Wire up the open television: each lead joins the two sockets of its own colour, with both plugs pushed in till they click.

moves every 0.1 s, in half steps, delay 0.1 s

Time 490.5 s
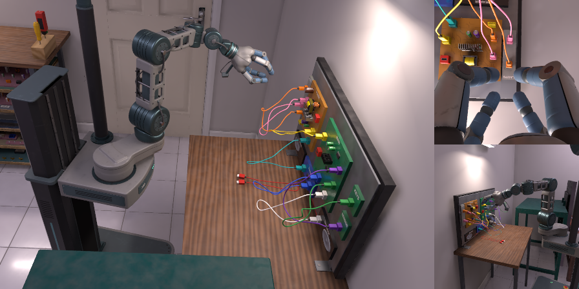C538 R565664581587549504530440574036t500473657i527500657m500527657r473500657e459625533

R513526493501502504500e523500492
R516532490500500506500e527502487
R516538487500500506500e530502484
R516544484503500506500e534502480
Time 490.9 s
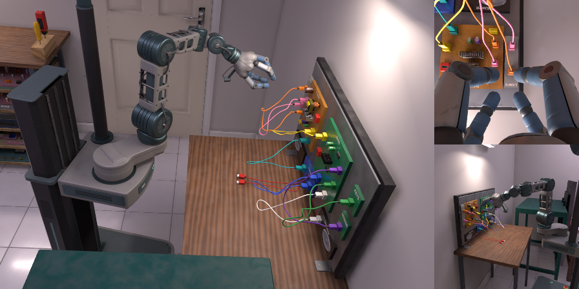C538 R568670579586551503533441573036t500473657i527500657m500527657r473500657e463625531

R517552480503500506500e535502476
R516556473501502507500e537504475
R511560469501502510500e535504470
R506564463501502510500e533504465
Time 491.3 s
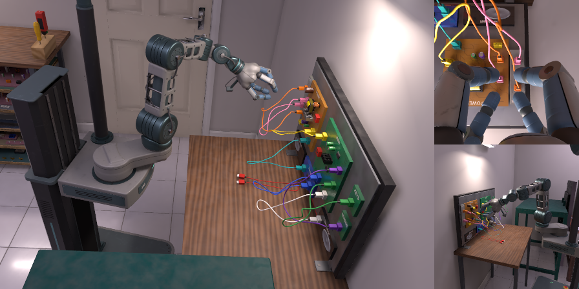C538 R571680575584554503536441572036t500473657i527500657m500527657r473500657e470626527

R499568456501502510500e530506462
R492570452501502510500e524506459
R486570449501502510500e520506458
R480572443501502510500e514508458
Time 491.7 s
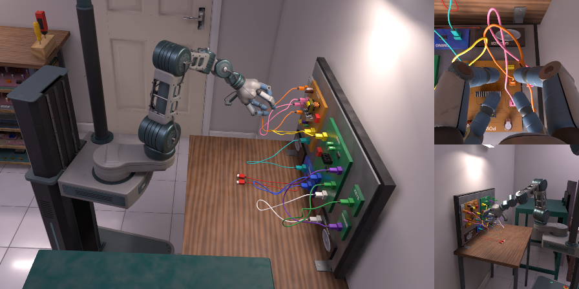C538 R571696565580560502541443571036t500473657i527500657m500527657r473500657e477627520

R472572441501502510500e507508456
R463570441500504508500e500510458
R458568438500504508500e494510460
R453564439500504508500e489510463
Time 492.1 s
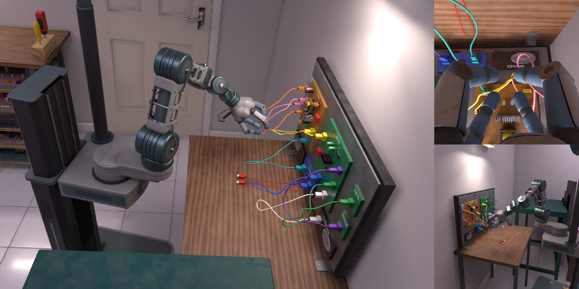C538 R565709554576565501546445570036t500473657i527500657m500527657r473500657e479629511

R449560441499504510500e486506463
R446556443499504510500e480508469
R448552448500504508500e479510473
R449548452499504507500e477510477
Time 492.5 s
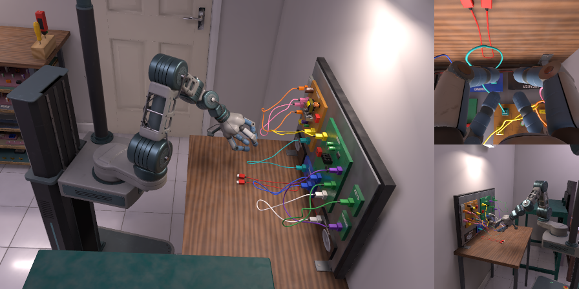C538 R554724540572569498552448568036t500473657i527500657m500527657r473500657e476631504

R452540457500502506500e477508480
R456536465500502506500e477508483
R460528469499504504500e479508490
R469524474499502504500e486504491
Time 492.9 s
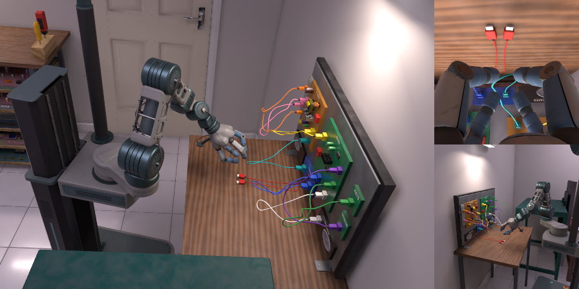C538 R544732531569572496555450567036t500473657i527500657m500527657r473500657e471633500

R477518483500502503500e487504493
R484512487
hold
R499502499499500501500
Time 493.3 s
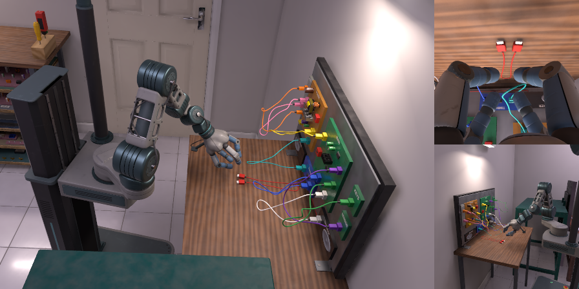C538 R539736528568573495557451566036t500473657i527500657m500527657r473500657e468634499

hold
hold
hold
R513516501
R527534501
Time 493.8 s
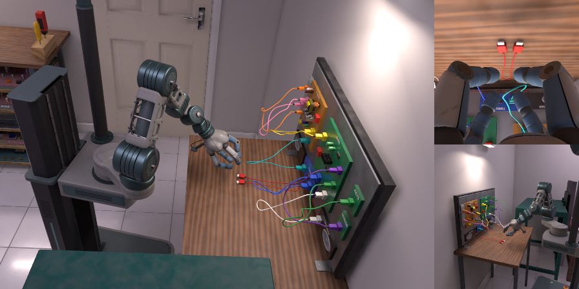C538 R539736528568573495557452567036t500473657i527500657m500527657r473500657e468634499

R537546503
R538550504
R537546503
R533540501
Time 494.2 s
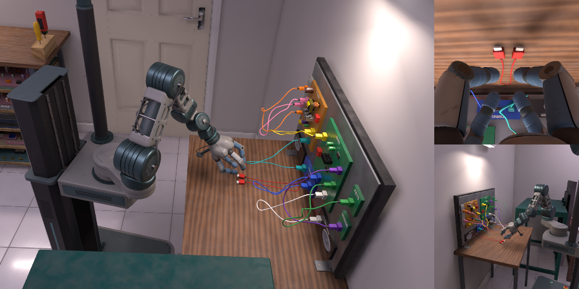C538 R546745529568573494557452567036t500473657i527500657m500527657r473500657e474639505

R525534500
R518530499
R510522501
R503516500
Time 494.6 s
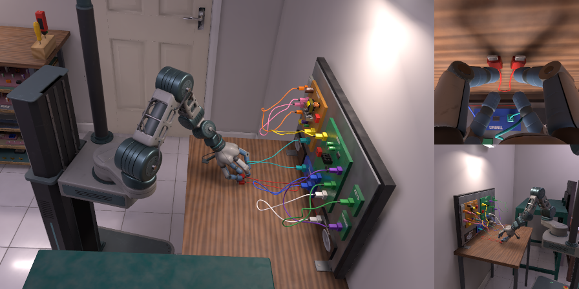C538 R552752529568573495557452567036t500473657i527500657m500527657r473500657e481645510

R500508500
Ri502500501
Rt500497501i503500501
Ri504500501
Rt500496502i505500502
hold
Rt500495502i506500502
R496504496500500503500t500481502i520500502m500512501r488500501
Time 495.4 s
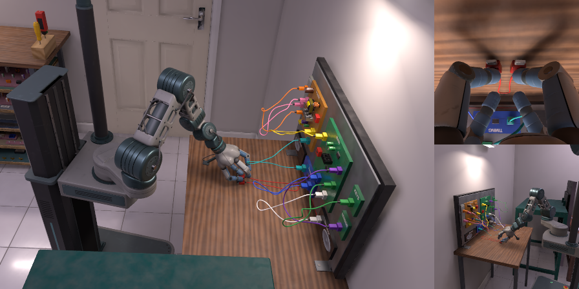C538 R552754529568573495557452567034t500475657i525500657m500527657r473500657e481646511

R489504491500500506500t500478501i523500501m500513500r487500500
R480504483501500510500t500477501i524500501m500511500r489500500
R473508479501500513500t500480501i521500501
R470510473500500514500t500483502i518500502
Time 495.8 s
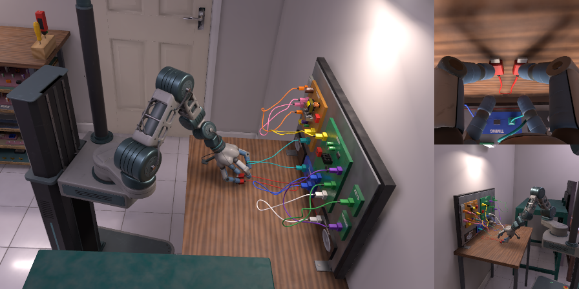C538 R549753527565576496559454566062t500458657i541500657m500539657r461500657e481644508

R470500476500500514500t500502500i500500501
R465498473501500516500t500504499i494500499m500493498r507500498
R463500472501500516500t500522494i467500490m500469488r531500488
R462500473500500517500t500535486i449500474m500452472r548500472
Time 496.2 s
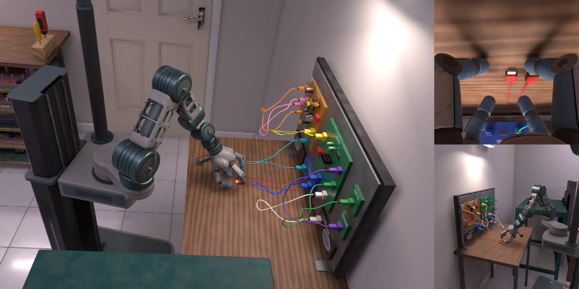C538 R543754522557582496563459566063t500455657i545500657m500537657r463500657e479640503

R460498474500500517500t500501501i500500501m500508502r492500502
R459500476501500518500t500489505i517500507
R459500479503500517500t500482508
R458502483501500516500
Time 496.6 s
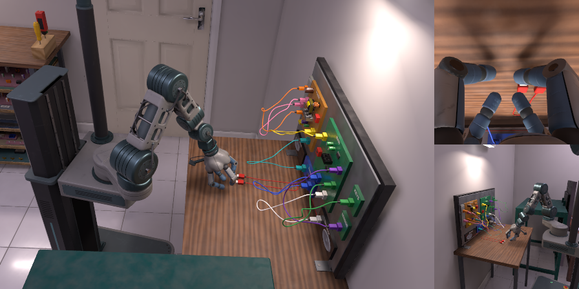C538 R534754517546588497568467566049t500463656i532500655m500531655r469500655e476636496

R458502486501500516500
R460502491501500516500
R463502491500500514500
R467502496500500511500
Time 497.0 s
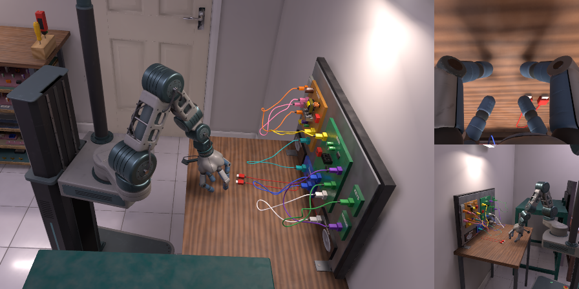C538 R525755514537593498571474566060t500460657i539500657m500539657r461500657e473634491

R472502500501500510500
R479502501500500508500
hold
R499500501
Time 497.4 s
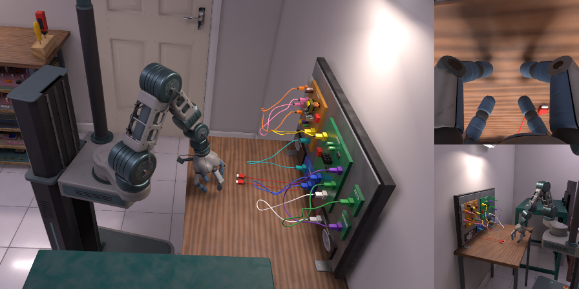C538 R520755514531595498572478566060t500460657i539500657m500539657r461500657e472632489

hold
hold
R517500509500500492500t500505500i496500500m500496500r504500500
R535498518500500483500
R549498527499500476500t500505500i496500500m500496500r504500500e507518533
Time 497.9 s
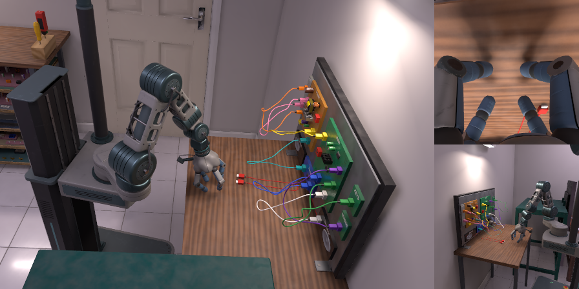C538 R521755514533594498572477566059t500461657i539500657m500539657r461500657e472633490

R554498531497500472500t500504500i496500500m500496500r504500500e508522542
R557498531497502472500t500503499i495500499m500495499r505500499e511528548
R558498533497500472500t500514495i480500493m500480493r520500493
R557498526497500475500t500505498i493500498m500493498r507500498
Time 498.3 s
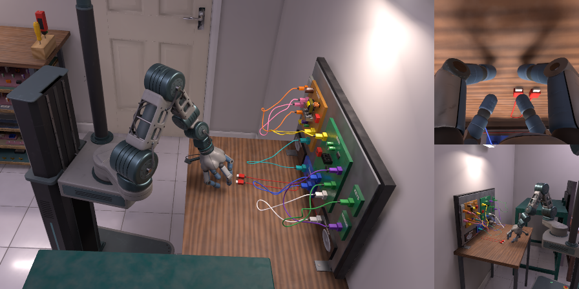C538 R532754521549587496567465566048t500467657i534500657m500534657r466500657e474637498

R552500518500500480500t500512496i483500493m500483493r517500493
R547504510500500489500t500493503i509500504m500509504r491500504
R540506503500500494500
R535506499
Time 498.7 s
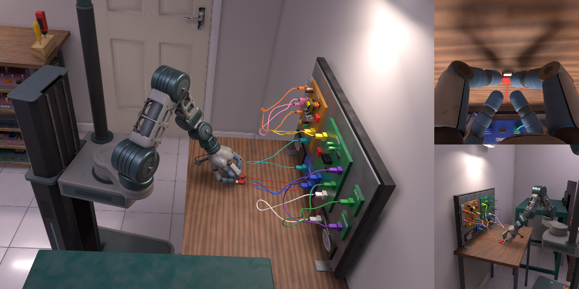C538 R543754524560580495562457566024t500477654i520500652m500520652r480500652e478642505

R528504497
R523502497
R518502499
R511502500
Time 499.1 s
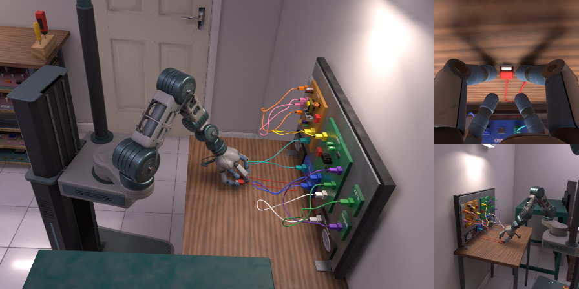C538 R550755524561579495561456566044t500468657i532500657m500531657r468500657e482644505

hold
hold
hold
R500502500t500504500i495500500m500495500r505500500
R500506500
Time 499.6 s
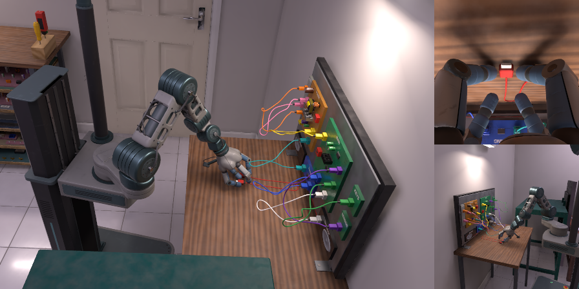C538 R552756524561579495561456566045t500468657i532500657m500532657r468500657e483644505

R500506500t500504500i495500500m500495500r505500500
Rt500504500i496500500m500496500r504500500
R500502500t500508497i487500495m500487495r513500495
Rt500516493i476500488m500476488r524500488
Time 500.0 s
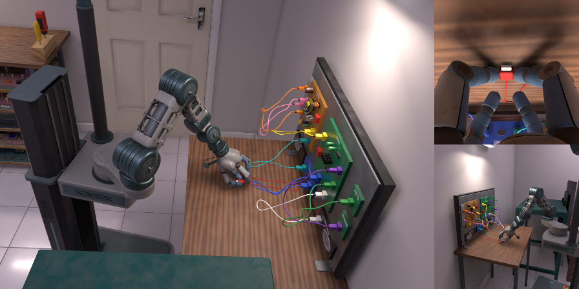C538 R552757524561579495561456566035t500473657i527500657m500526657r473500657e483645506

R500502500t500516493i475500488m500476488r524500488
R500502500t500513494i480500490m500487493r513500493
Rt500511496i483500492m500496499r504500499
R500502500t500509496i485500493m500499500r501500500
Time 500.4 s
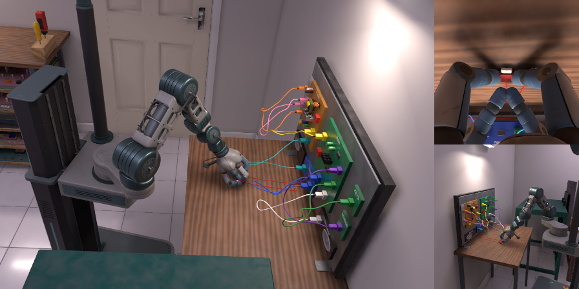C538 R552757524561579495561456566015t500476656i522500656m500510650r490500650e484645506

Rt500508497i487500494m500500501r500500501
Ri488500496m500501501r499500501
Rt500506498i490500496m500502501r498500501
Rt500505499i492500497m500504502r496500502
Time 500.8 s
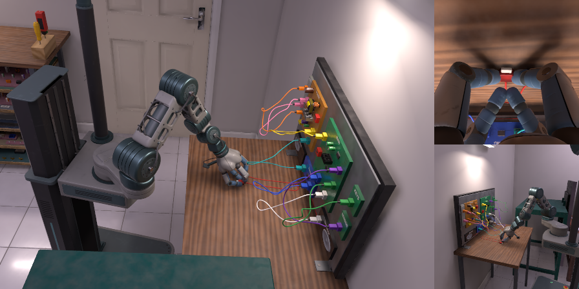C538 R552757524561579495561456566017t500476656i523500657m500512652r488500652e484645506

Rt500504499i493500497m500505502r495500502
Rt500503499i495500498m500505502r495500502
Rt500503499m500504502r496500502
Rt500502500i496500499m500504502r496500502
